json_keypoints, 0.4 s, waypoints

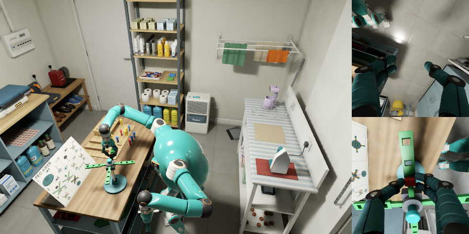R 450 -117 1060, -1 1 -100, -98 20 1, 20, tips 0 -19 145, 12 17 146, -12 18 146. L 295 465 1042, 1 1 -100, 16 99 1, 59, tips 0 39 145, 12 -37 146, -12 -37 146. Base. Camera 322 1119 2201, -23 -78 -58, -96 29 -2
{"right": {"points": [451.3, -118.3, 1180.3, 469.8, -120.8, 1060.1, 430.9, -112.8, 1060.5], "thumb": [0.0, -19.5, 145.2], "index": [11.5, 17.0, 146.4], "middle": [-11.5, 17.5, 146.2]}, "left": {"points": [293.6, 464.2, 1161.8, 301.2, 504.2, 1042.1, 288.5, 426.0, 1041.4], "thumb": [0.0, 38.9, 145.4], "index": [11.5, -37.5, 146.3], "middle": [-11.5, -37.5, 146.3]}, "base": [0.0, 0.0, 0.000]}

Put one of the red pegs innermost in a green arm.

{"right": {"points": [451.3, -118.2, 1180.2, 475.4, -121.9, 1059.9, 425.4, -111.6, 1060.5], "thumb": [0.0, -26.3, 145.2], "index": [11.5, 24.4, 146.5], "middle": [-11.5, 23.8, 146.2]}, "left": {"points": [293.7, 464.2, 1161.8, 301.3, 504.5, 1042.1, 288.5, 425.8, 1041.4], "thumb": [0.0, 39.1, 145.5], "index": [11.5, -37.8, 146.3], "middle": [-11.5, -37.8, 146.3]}, "base": [-0.1, 0.0, 0.000]}
